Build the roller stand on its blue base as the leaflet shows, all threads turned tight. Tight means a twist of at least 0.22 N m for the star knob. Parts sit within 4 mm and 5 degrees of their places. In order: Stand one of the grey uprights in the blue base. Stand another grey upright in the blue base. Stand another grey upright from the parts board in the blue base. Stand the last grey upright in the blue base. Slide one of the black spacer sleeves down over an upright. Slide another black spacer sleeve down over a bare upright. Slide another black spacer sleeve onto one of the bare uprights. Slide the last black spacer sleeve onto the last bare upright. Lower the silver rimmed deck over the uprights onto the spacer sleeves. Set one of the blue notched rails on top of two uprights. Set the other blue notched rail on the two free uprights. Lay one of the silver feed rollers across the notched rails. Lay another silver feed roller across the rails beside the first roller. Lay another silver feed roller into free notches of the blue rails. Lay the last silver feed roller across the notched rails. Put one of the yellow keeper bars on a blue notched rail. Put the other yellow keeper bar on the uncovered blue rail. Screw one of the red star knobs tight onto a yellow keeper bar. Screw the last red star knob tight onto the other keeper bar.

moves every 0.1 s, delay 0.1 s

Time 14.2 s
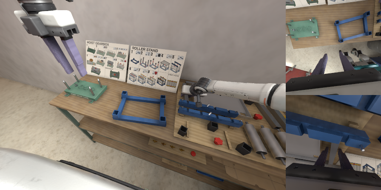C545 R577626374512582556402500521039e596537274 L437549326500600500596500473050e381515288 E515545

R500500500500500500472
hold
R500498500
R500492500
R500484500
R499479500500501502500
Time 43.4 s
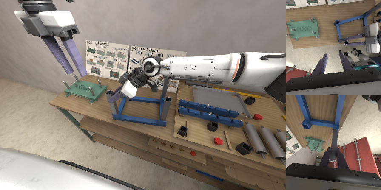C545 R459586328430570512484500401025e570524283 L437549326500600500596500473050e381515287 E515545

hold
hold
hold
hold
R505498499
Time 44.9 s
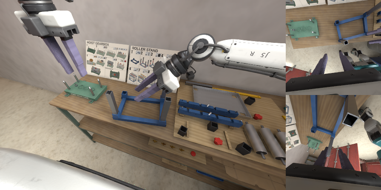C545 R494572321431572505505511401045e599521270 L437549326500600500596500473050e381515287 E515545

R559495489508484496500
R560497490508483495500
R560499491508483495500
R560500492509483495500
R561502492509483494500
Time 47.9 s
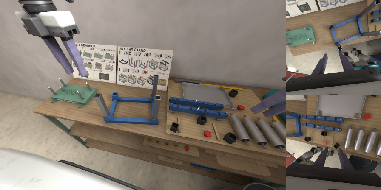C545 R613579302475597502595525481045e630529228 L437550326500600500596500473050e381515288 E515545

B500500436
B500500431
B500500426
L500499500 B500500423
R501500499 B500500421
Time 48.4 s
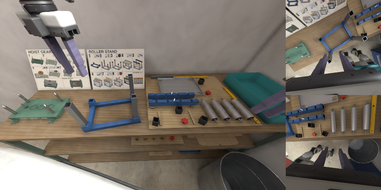C545 R613579302475597502595525481045e630529227 L437550326500600500596500473050e382515288 E515545

B500500420
L500500500 B500500419
B500500420
B500500421
B500500424
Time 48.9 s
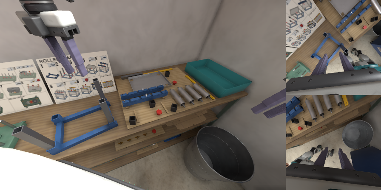C545 R613579302475597502595525481045e630529227 L437549326500600500596500473050e382514288 E515545

B500500427
B500500431
B500500437
R499500500 B500500443
B500500450
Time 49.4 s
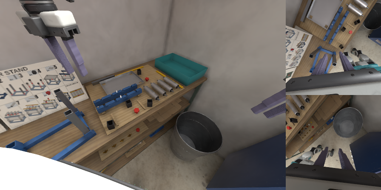C545 R613579302475597502595525481045e630529227 L437549326500600500596500473050e382514288 E515545

R499500501 B500500457
B500500464
L499500500 B500500472
B500500482
B500500491
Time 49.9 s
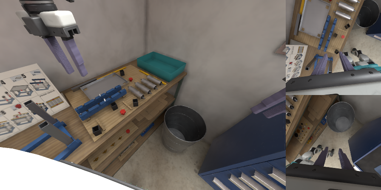C545 R613579302475597502595525481045e630529228 L437549326500600500596500473050e381514288 E515545

R499500501 L499500500 B504500497
B515500500
L500501501 B530500501
B543500500
B553500500
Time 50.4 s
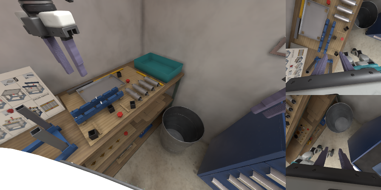C545 R613579303475597502595525481045e630530229 L437549326500600501596500473050e382515288 E515545

B557500500
B555500500
B548500499
B538500500
B524500500
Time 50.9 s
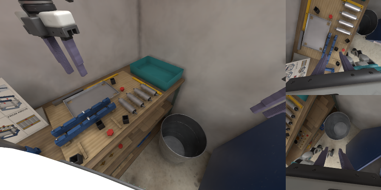C545 R613579303475597502595525481045e630529227 L437550326500600500596500473050e381515287 E515545

hold
B500500503
B498500509
B499500514
B500500520
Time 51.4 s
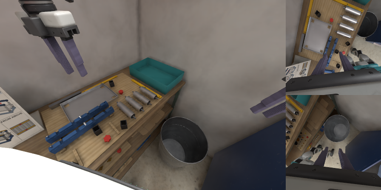C545 R613579303475597502595525481045e630529228 L437549326500600500596500473050e381515288 E515545

B501500525
R499500500 L499500499 B501500531
B500500536
L499500500 B500500541
B500500546
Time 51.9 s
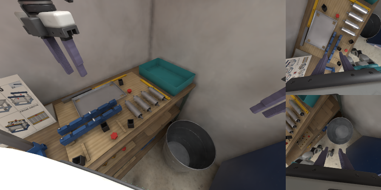C545 R612579303475597502595525481045e630529228 L437550326500600500596500473050e381515287 E515545

R500500501 B500500551
B500500555
B500500559
B500500563
B500500567
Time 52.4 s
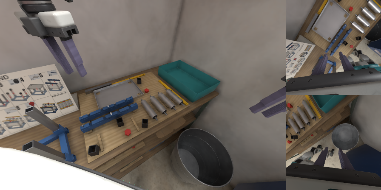C545 R612580303475597502595525481045e630529228 L437549326500600500596500473050e381515287 E515545

B500500570
L499500500 B500500573
R499499500 B500500576
L500500499500499500500 B500500578
B500500580
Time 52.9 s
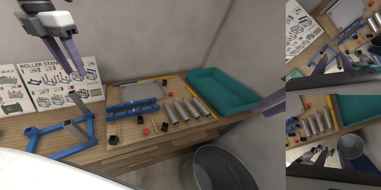C545 R612579303475597502595525481045e630529228 L436549326500600500596500473050e381515287 E515545

L500500500 B500500582
B500500584
B500500584
B500500585
B500500585
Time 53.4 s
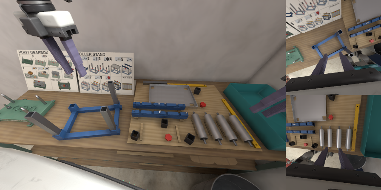C545 R612579303475597502595525481045e630529228 L436549326500600500597500474050e381515287 E515545

B500500585
B500500584
B500500583
B500500581
B500500579
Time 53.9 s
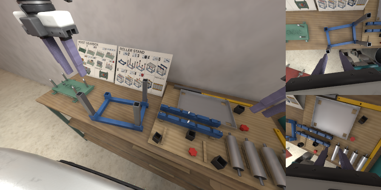C545 R612579303475597502595525481045e630529228 L436549326501600500597500474050e381515287 E515545

B500500578
B500500576
B500500573
B500500569
B500500566
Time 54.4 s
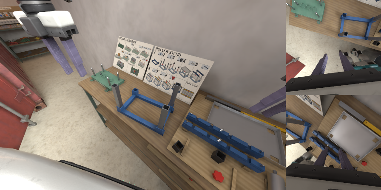C545 R612579303475597502595525481045e630529228 L436549326501600500597500474050e381515287 E515545

B500500562
B500500558
R501500500 B500500554
B500500550
B500500545
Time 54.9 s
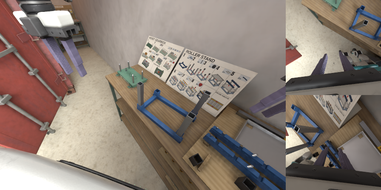C545 R612579303475597502595525481045e630529229 L436549326501600500597500474050e381515287 E515545

B500500540
R500500499 L501500500 B500500534
B500500529
B500500524
R501500500 B500500519
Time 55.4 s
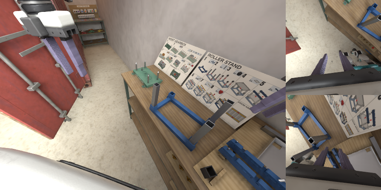C545 R612579303475597502595525481045e630529228 L437549326500600500597500474050e381515287 E515545

B500500513
R501500499 L501500501 B500500507
L501500501500501500500
hold
hold
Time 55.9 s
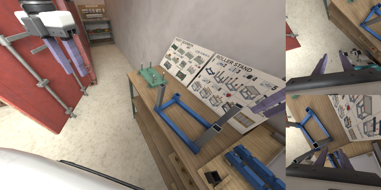C545 R613579303475597502595525481045e630529228 L437550326500600500596500474050e381515287 E515545

hold
R507504499501499499497
R516510498502496499500
R530519496503493498500
R543526494505489496500
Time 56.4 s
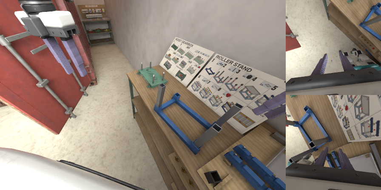C545 R617582302476597503596524486043e630530227 L437550326500600500596500473050e381515287 E515545

R550530494507486494500
R553531494508485494500
R554531494508485494500
R555530493507485494500
R554530494507485494500
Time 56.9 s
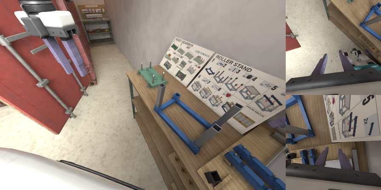C545 R645599299484598510598515514042e632535221 L437549326500600500596500473050e381515287 E515545

R553529494508486494500
R549528495507487494500
R542526496506488494500
R527520499505491496500
R515513500503494497500
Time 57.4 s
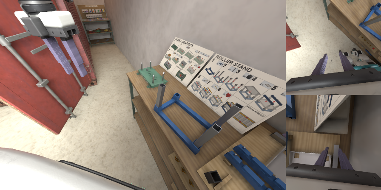C545 R671614295489598519592503538042e631541224 L437549326500600500596500473050e381515287 E515545

R507508500
R501505501501499499500
hold
R500500500
hold
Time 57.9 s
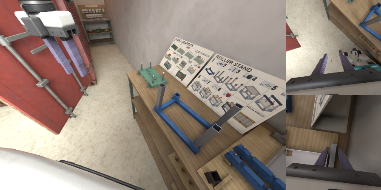C545 R674617295491597521591500542042e630543226 L437549326500600500596500473050e381515287 E515545

hold
hold
R501505501
R501511501
R501518501
R501520500
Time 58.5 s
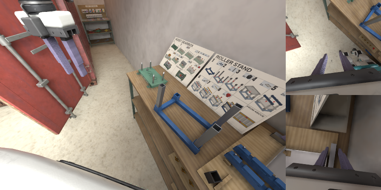C545 R674619296491597521591500542042e630544227 L437549326500600500596500473050e381515287 E515545

R500516500
R500511500
R500506500
R500503500500500500460
R500501500500500500460
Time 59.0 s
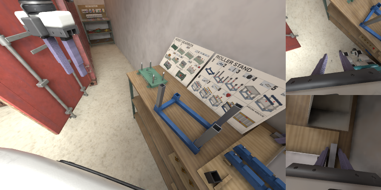C545 R674627296491597521591500542042e629547229 L437549326500600500596500473050e381515287 E515545

R500500500500500500460
hold
R500500500500500500466
hold
R500498500
R500492500
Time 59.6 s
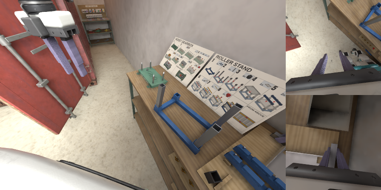C545 R674627296491597520591500542025e629547229 L437549326500600500596500473050e381515287 E515545

R500483500
R500473500
R499468500499499500500e502484497
R495475499499494500500
R490485497499488500500
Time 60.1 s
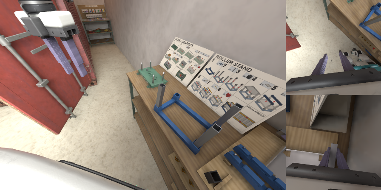C545 R674617296490597521590500543025e630542227 L437549326500600500596500473050e381515287 E515545

R481493494499480500500
R473497492499474500500
R468500491500472500500
R466502491500471500500
R466502491499470500500
